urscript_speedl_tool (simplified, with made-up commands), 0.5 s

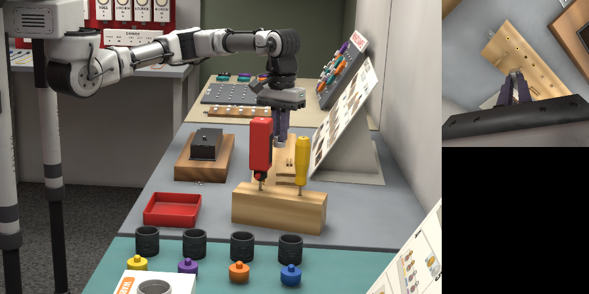R 154 415 1520, 2 100 1, -80 1 61, 11. Base. Camera 1405, 1 28 96, 100 -2 0

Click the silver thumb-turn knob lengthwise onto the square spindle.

speedl(in_tool([0.021, 0.269, -0.052, 0.01, -0.01, -0.71]), a=5)
rq_move(254)
set_base([0.000, 0.000, 0.000])
